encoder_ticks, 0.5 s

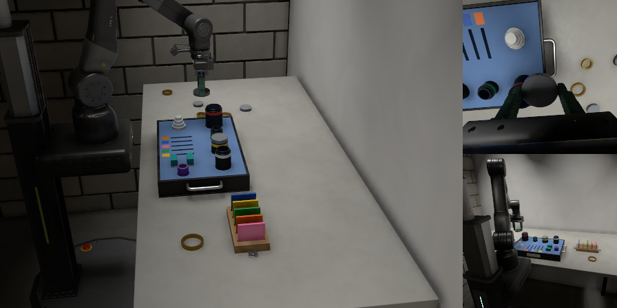R joints -23 23 106 0 51 23, 428 86 174, 0 1 -100, 0 100 1, 59. Torso joints 485. Base. Camera 314 -1698 903, 11 87 -49, 99 -13 -1
1788,2308,3250,2053,2633,2307,59,485,0,0,2048

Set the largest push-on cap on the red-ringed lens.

1878,2366,3208,2047,2618,2221,49,485,0,0,2048
